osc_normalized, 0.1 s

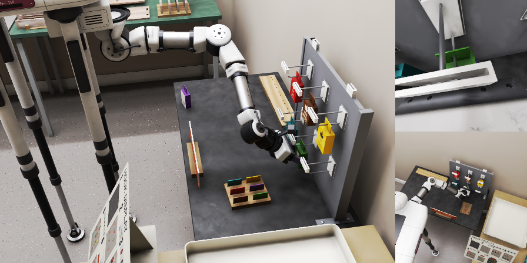R 786 -415 807, 78 -10 -61, -13 -99 0, 56. Base. Camera 211 -1351 1769, 17 76 -62, 97 -26 -5

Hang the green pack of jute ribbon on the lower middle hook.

[0.011, 0.000, -0.002, 0.000, 0.000, 0.000, 0.06, 0.000, 0.000, 0.000]
